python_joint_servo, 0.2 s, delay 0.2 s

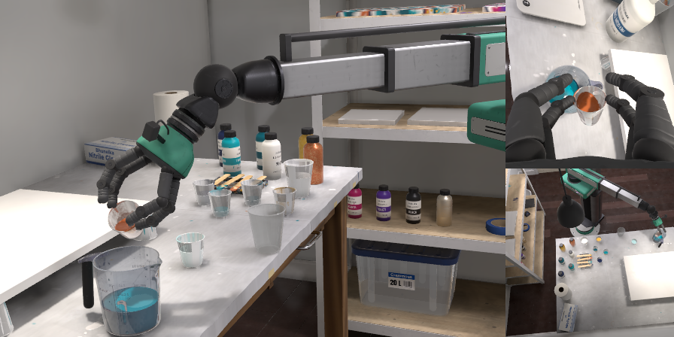R joints -93 168 190 1 -46 47, -9 1006 193, -5 69 -72, 71 53 46, 44, tips 18 -31 146, 18 30 146, -18 31 147, -18 -31 146. Torso joints 840. Camera -1006 1162 511, 90 -34 -26, -37 -93 -5
arm.servo_j([-1.627, 0.168, 0.190, 0.013, -0.803, 0.823])
arm.gripper.move(0.044)
arm.move_thumb(0.018, -0.031, 0.146)
arm.move_index(0.018, 0.030, 0.146)
arm.move_middle(-0.018, 0.031, 0.147)
arm.move_ring(-0.018, -0.031, 0.146)
torso.move(0.840)

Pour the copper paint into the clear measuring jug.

arm.servo_j([-1.634, 0.174, 0.196, -0.004, -0.854, 0.607])
arm.gripper.move(0.045)
arm.move_middle(-0.018, 0.015, 0.143)
arm.move_ring(-0.018, -0.016, 0.143)
torso.move(0.841)
